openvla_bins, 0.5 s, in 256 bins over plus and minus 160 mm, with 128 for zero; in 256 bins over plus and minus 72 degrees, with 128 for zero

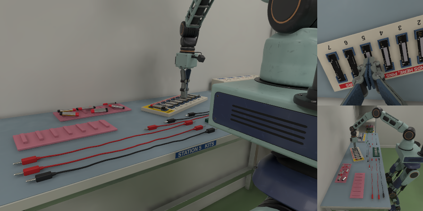R 116 -54 1104, -5 96 27, -57 19 -80, 0. Base. Camera 284, 4 -96 -27

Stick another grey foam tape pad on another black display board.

128 130 129 128 128 128 0 128 128 128
